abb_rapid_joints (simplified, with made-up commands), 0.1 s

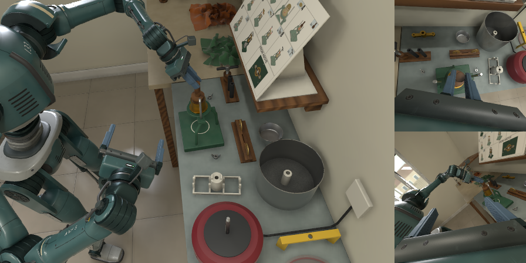R joints 40 37 -13 96 -58 85 -27, 454 -146 404, -8 98 -16, 91 0 -43, 110. L joints 83 51 -85 110 57 -71 -122, 552 201 267, 57 -5 -82, -8 -100 0, 21. Torso joints 479. Base. Camera 679 -549 965, -11 61 -79, 99 11 -6
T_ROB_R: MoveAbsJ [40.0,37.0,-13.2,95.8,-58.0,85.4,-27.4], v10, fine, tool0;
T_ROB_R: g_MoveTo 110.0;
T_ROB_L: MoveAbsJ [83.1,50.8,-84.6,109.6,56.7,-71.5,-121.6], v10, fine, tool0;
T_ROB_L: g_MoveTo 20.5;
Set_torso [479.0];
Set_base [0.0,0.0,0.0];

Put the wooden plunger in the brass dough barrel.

T_ROB_R: MoveAbsJ [40.1,36.9,-13.3,95.7,-58.0,85.4,-27.4], v10, fine, tool0;
T_ROB_L: MoveAbsJ [82.8,50.8,-84.8,109.5,56.4,-71.3,-121.5], v20, fine, tool0;
T_ROB_L: g_MoveTo 0.1;
Set_base [0.2,-0.1,0.0];
